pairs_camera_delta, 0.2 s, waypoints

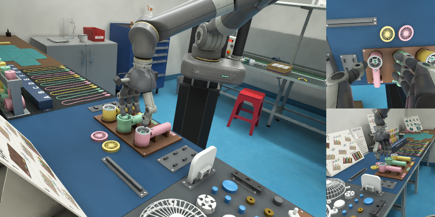R -90 21 826, -13 90 42, -62 -41 67, 70, tips 0 -47 176, 30 45 178, 0 46 178, -30 45 178. Base. Camera 502, 12 -90 -42

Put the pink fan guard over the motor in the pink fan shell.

position x=-20 y=-6 z=+0 rotation rx=+1.1 ry=-8.1 rz=-3.8 grip=+5 thumb thumb_x=+0 thumb_y=-3 thumb_z=+0 index index_x=+0 index_y=+2 index_z=+0 middle middle_x=+0 middle_y=+2 middle_z=+0 ring ring_x=+0 ring_y=+2 ring_z=+0 | base forward=+0 left=+0 turn_left=+0.0
